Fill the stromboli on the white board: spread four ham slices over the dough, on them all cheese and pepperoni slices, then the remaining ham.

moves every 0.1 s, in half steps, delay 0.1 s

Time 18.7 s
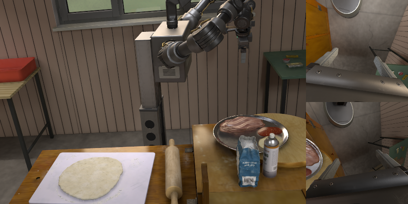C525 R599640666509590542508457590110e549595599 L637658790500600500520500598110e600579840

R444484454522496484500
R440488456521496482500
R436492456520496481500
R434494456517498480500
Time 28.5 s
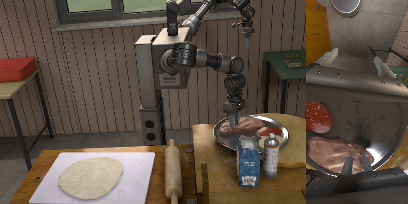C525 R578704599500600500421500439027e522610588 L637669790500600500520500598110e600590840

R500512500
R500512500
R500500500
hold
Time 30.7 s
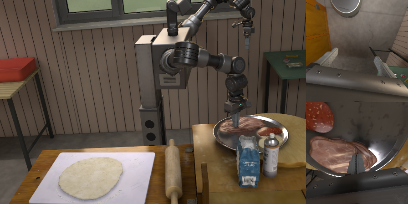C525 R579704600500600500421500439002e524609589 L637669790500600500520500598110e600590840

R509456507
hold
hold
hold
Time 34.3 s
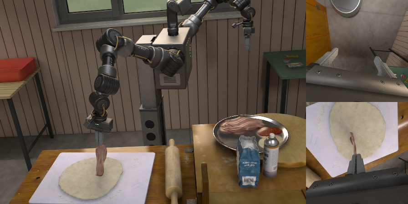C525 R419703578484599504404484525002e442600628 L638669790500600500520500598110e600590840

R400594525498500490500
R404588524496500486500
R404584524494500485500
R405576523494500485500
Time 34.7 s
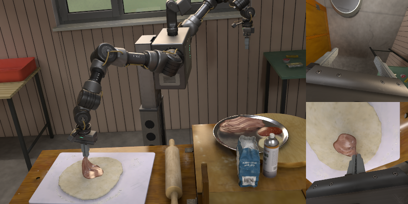C525 R400721583492600503404492525002e433616629 L637669790500600500520500598110e600590840

R410568523495500489500
R427550518497500493500
R448532511498500496517
R472514505
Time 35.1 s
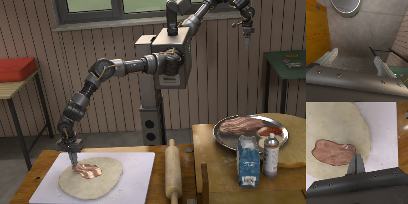C525 R384733587500600500403500525002e428633628 L637669790500600500520500598110e600590840

hold
hold
hold
hold
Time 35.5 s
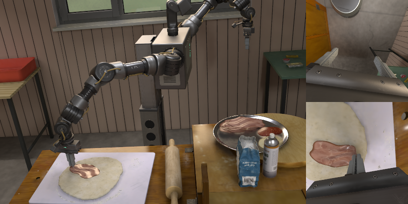C525 R382734587500600500403500525009e427637628 L637669790500600500520500598110e600590840

hold
hold
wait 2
R506482499502500506503
R517462495507500512508e509458496
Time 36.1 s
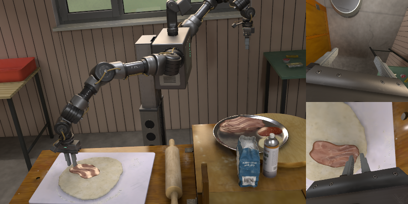C525 R382734587500600500403500525019e427637628 L637669790500600500520500598110e600590840

R547434487516500522500
R577416476524500527500
R616418466528498525500
R642430457526496520500
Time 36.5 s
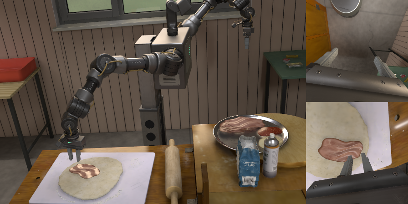C525 R389724585488599509404486525027e432624625 L637669790500600500520500598110e600590840

R658444452514490507500
R659448454500486496500e544440486
R662448457494480485500e527446508
R661448460491474480500
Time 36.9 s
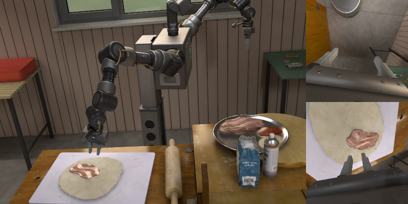C525 R418712576480596518404476517027e445610616 L637669790500600500520500598110e600590840

R665450465496468480500
R668454470504466483500
R674460476508464483500
R674466485509462485500
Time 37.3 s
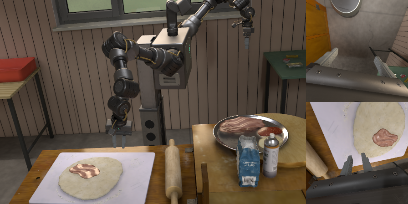C525 R449702570487598512401487499027e452601615 L637669790500600500520500598110e600590840

R673470498506460484500
R674472511504460483500e541492474
R674476522497460484500
R675480528489460485500
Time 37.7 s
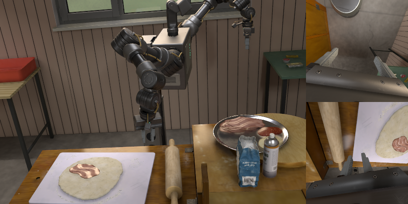C525 R481696569492599514404496473027e463597609 L637669790500600500520500598110e600590840

R672488538483462485500
R674492546483464485500
R672496557486468488500
R666500564492472492500
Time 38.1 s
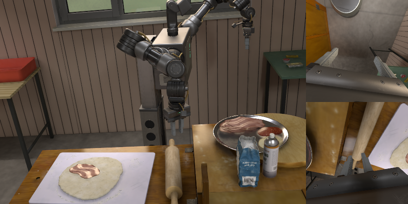C525 R514693576497600503414499449027e469597605 L637669790500600500520500598110e600590840

R665504571498478494500
R661508573501484497500
R650510571501492497500e631510462
R637514566501496497500e635498480
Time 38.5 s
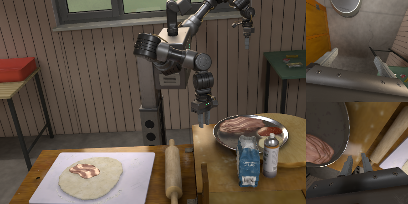C525 R544694588499600499423499436027e488600595 L637669790500600500520500598110e600590840

R618520558
R604528551
R580530540
R557524526
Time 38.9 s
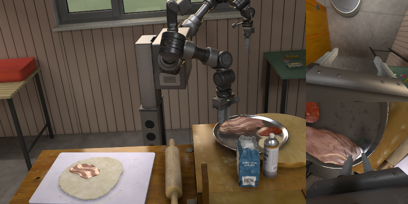C525 R567698600499600499424499435027e514599593 L637669790500600500520500598110e600590840

R531514513
hold
hold
hold
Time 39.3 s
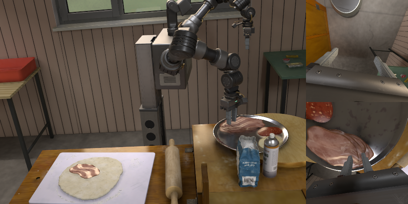C525 R575702604500600500424500435027e523599594 L637669790500600500520500598110e600590840

hold
R504500498
R505502496500498500500
R506504493500496500500
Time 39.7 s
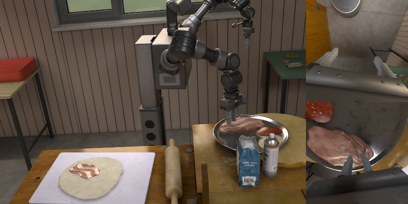C525 R575701604500600500424500435027e522599594 L637669790500600500520500598110e600590840

R508504492500494500500
R509504492500494500500
R509504492500494500500
R508504492
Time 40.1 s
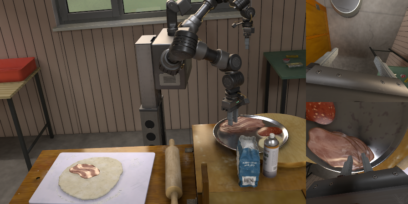C525 R577702602500600500426500433027e524600594 L637669790500600500520500598110e600590840

R508504492500496500500
R506506493500496500500
R504510494500496500500
R503512497
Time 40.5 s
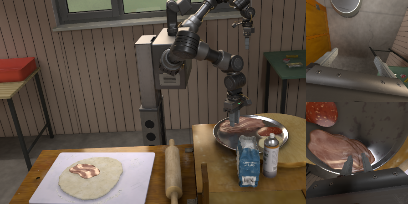C525 R578703601500600500428500430027e525600594 L637669790500600500520500598110e600590840

R502512499
R500512500
R500512500
R498514501
